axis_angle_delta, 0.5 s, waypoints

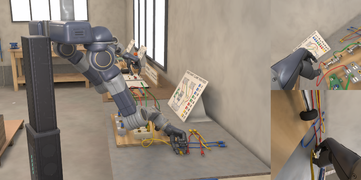R 480 -254 862, -32 -64 -70, 89 -45 1, 7, tips 14 32 125, 15 66 126, 6 43 75, -10 40 66, -21 39 59. L 549 269 1171, 13 -6 -99, -90 42 -14, 14, tips 15 -27 124, 15 -68 126, 7 -44 74, -10 -41 65, -21 -39 59. Base. Camera -430 -1286 1524, 52 82 -25, 85 -53 -1

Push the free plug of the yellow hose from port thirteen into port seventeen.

right position: -0.1 -0.1 -0.2; rotation: 0.75 0.65 -0.15 0.4; gripper: 0.0; thumb: 0.1 0.8 -0.2; index: 0.2 -1.1 -0.2; middle: 0.0 0.0 0.0; ring: 0.0 0.0 0.0; little: 0.0 0.0 0.0
left position: 0.0 0.0 0.0; gripper: 1.4; thumb: 0.0 0.0 0.0; index: 0.0 0.0 0.0; ring: 0.0 0.0 0.0; little: 0.0 0.0 0.0
base: 0.0 0.0 0.0
